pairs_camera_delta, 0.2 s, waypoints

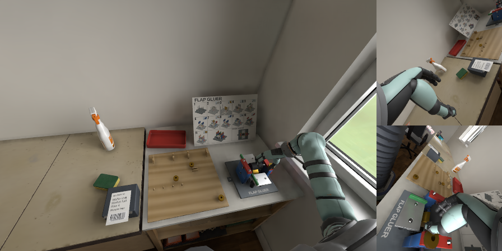R 352 186 658, -4 75 66, -97 -19 16, 30, tips 20 18 105, 18 61 105, 3 60 105. L -479 155 219, -4 75 66, -14 65 -75, 64, tips 13 -1 104, 17 -78 106, 3 -77 105. Base. Head -22 36. Camera 1399, 4 -75 -66

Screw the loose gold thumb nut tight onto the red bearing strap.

R: position x=+7 y=-11 z=+13 rotation rx=+0.0 ry=-0.2 rz=+0.0 grip=-3 thumb thumb_x=-6 thumb_y=+3 thumb_z=-1 index index_x=+0 index_y=+0 index_z=+0 middle middle_x=+0 middle_y=+0 middle_z=+0 | L: position x=-1 y=+0 z=+0 thumb thumb_x=+0 thumb_y=+0 thumb_z=+0 middle middle_x=+0 middle_y=+0 middle_z=+0 | base forward=+0 left=+0 turn_left=+0.0 | head pan=+0.2 tilt=+0.1
